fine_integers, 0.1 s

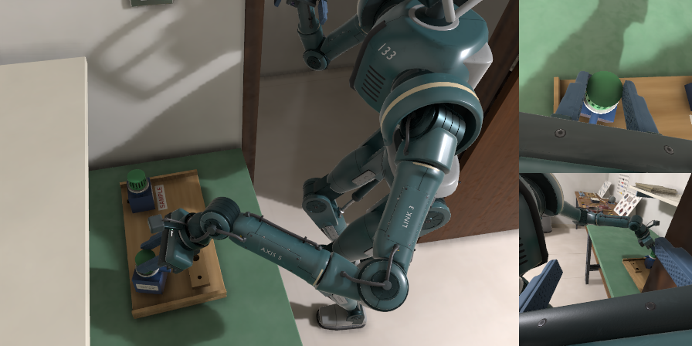R 290 -132 381, -3 100 -7, 93 5 35, 110. L 586 404 121, 73 4 -68, 6 -100 0, 40. Base. Camera 378 843 918, -1 -65 -76, -100 -4 5
29031,-13160,38131,-10327,-15417,-14061,11000,58643,40427,12077,-28556,-838,-12500,4011,0,0,0

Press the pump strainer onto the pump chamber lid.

29148,-13089,38165,-10338,-15417,-14048,11000,58659,40431,12496,-28707,-846,-12193,88,2,5,1
